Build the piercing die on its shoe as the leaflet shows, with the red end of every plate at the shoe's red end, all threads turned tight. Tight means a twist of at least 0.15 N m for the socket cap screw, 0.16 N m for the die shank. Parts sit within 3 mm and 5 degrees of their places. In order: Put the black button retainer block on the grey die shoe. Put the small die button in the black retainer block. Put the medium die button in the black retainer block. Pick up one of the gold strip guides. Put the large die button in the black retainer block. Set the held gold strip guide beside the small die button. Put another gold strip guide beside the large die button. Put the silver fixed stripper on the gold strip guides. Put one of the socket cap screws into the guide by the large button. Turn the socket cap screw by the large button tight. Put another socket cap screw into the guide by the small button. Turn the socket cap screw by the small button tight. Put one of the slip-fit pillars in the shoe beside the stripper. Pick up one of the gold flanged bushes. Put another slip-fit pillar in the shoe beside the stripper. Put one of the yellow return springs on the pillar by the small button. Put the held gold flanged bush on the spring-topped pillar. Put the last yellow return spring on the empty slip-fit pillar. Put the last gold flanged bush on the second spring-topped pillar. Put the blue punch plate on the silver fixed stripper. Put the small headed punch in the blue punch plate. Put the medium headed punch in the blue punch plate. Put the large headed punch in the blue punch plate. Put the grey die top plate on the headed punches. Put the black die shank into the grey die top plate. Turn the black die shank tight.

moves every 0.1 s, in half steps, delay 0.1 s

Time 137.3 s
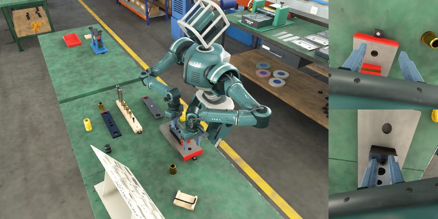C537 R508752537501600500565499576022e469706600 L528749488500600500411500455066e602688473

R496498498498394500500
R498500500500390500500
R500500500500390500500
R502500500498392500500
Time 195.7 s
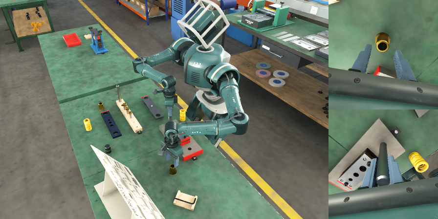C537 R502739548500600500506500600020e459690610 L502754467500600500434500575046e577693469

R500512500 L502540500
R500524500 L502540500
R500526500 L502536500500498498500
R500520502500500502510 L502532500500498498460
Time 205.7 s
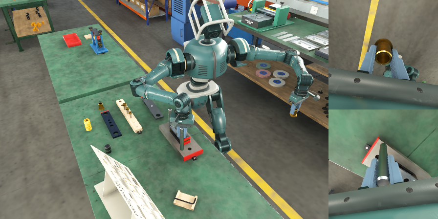C537 R515728488500600500403500525020e462686540 L683743547500600500414500448029e695691621

hold
hold
hold
R511500511500502500500
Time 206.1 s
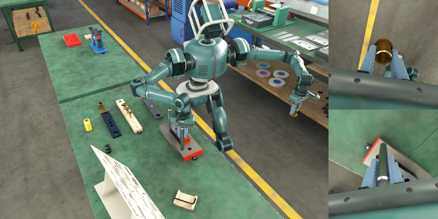C537 R516728488500600500403500524020e462686540 L683743547500600500414500448029e695691621

R522506524500504500500
R536510537500508500500
R545512544500510500500
R540510538500508500500
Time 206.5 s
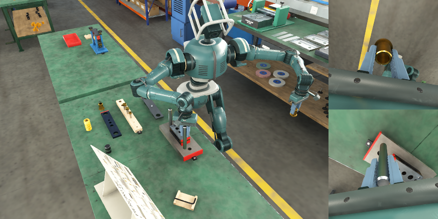C537 R522731494500600500404500529020e463687539 L683743547500600500414500448029e695691621

R527506527
R514502515502502500500
hold
hold
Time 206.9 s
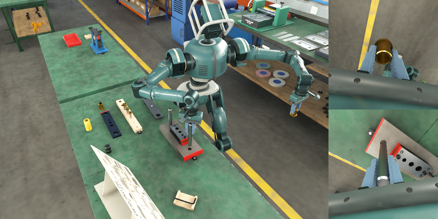C537 R527732499500600500405500532020e464688538 L683743547500600500414500448029e695691621

hold
R498510500
R498522498
R498524498
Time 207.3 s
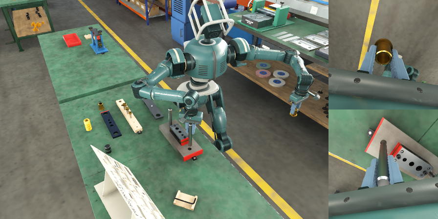C537 R527733499500600500405500532020e464688538 L683743547500600500414500448029e695691621

R498520498498500498500
R498516500
R500510500500500500500
hold
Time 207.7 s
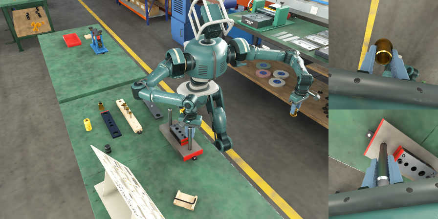C537 R526739499500600499405501532020e463690539 L683743547500600500414500448029e695691621

R500498500
hold
hold
R500512500
R500526500
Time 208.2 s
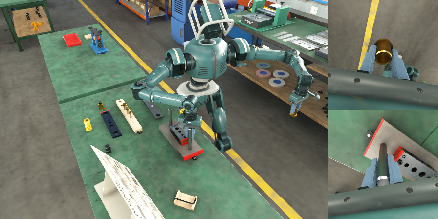C537 R526739499500600500405500532020e463690539 L683743547500600500414500448029e695691621

R500528500
R500520500500500500510
hold
R500502500
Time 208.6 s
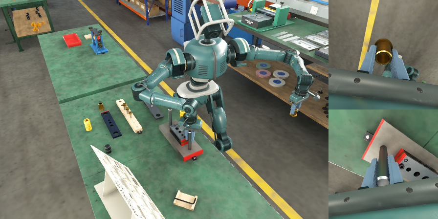C537 R526745499500600500405500532022e463692539 L683743547500600500414500448029e695691621

hold
R500498502
R500478502
R500452500
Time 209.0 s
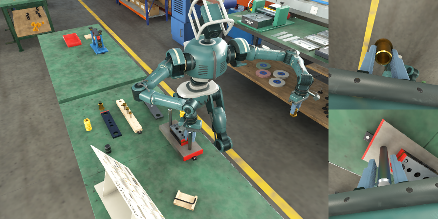C537 R526744499500600500405500532030e463692539 L683743547500600500414500448029e695691621

R500428500
R498414502500496500492
R495422509500474500500
R492440517500448500500
